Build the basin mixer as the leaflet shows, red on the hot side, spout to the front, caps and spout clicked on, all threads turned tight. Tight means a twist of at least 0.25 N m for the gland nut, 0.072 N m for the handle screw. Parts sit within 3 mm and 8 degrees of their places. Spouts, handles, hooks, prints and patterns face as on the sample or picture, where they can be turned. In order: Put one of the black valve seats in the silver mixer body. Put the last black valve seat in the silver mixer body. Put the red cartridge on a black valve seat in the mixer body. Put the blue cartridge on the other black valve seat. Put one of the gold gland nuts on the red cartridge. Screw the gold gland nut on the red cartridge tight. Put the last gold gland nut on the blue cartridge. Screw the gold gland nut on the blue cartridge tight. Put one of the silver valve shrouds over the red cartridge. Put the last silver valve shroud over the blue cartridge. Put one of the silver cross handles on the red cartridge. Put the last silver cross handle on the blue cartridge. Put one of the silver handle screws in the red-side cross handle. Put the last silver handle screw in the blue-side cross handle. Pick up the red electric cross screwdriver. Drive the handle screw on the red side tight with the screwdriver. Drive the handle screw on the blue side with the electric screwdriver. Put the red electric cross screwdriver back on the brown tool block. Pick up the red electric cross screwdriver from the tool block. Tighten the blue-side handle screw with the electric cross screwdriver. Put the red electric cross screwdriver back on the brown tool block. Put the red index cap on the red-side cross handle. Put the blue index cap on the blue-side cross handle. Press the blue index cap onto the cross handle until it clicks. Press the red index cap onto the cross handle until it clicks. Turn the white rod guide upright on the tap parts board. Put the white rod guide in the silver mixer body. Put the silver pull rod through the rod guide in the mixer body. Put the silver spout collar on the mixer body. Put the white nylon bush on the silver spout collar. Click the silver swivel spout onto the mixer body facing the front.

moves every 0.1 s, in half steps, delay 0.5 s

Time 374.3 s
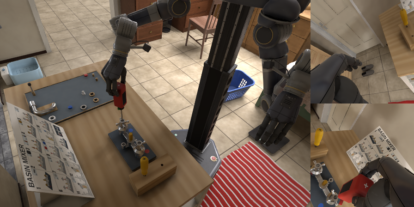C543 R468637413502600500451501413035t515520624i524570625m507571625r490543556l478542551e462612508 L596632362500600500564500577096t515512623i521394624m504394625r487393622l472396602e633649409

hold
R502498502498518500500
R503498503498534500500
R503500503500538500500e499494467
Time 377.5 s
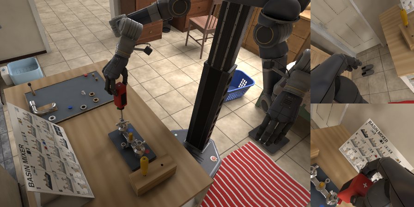C543 R468637413502600499439501421035t518520624i525571625m506570625r490543556l478542551e462612506 L596632362500600500564500577096t515512623i521394624m504394625r487393622l472396602e633648410

hold
R502498502500490500500t501542484
R502498502500484500500
hold
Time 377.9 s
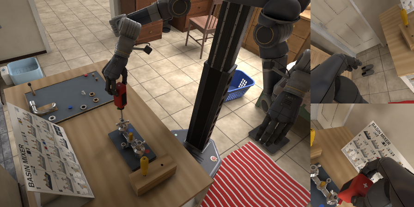C543 R468637413502600500444501417035t518520624i525571625m506570625r490543556l478542551e462612507 L596632362500600500564500577096t515512623i521394624m504394625r487393622l472396602e633648410

R502498502498496500500
hold
hold
R502498502500492500500t500542483
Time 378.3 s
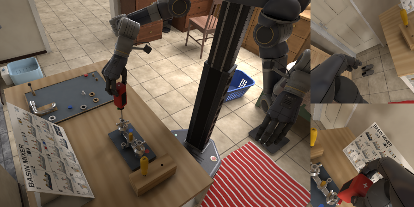C543 R468637413502600500449501414035t518520624i525571625m506570625r490543556l478542551e462612508 L596632362500600500564500577096t515512623i521394624m504394625r487393622l472396602e633648410

R502498502500486500500
R500498502500488500500
hold
hold
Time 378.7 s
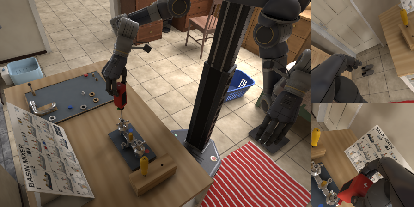C543 R468637413502600500450501413035t518520624i525571625m506570625r490543556l478542551e462612508 L596632362500600500564500577096t515512623i521394624m504394625r487393622l472396602e633648410

hold
hold
R502498502500492500500
R502498502500486500500e497494507
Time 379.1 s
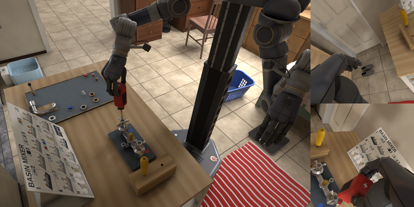C543 R468637413502600500457501410035t517520624i525571625m506570625r490543556l478542551e462612509 L596632362500600500564500577096t515512623i521394624m504394625r487393622l472396602e633648410

R500498502500488500500
Rt499542483
R502498502
hold
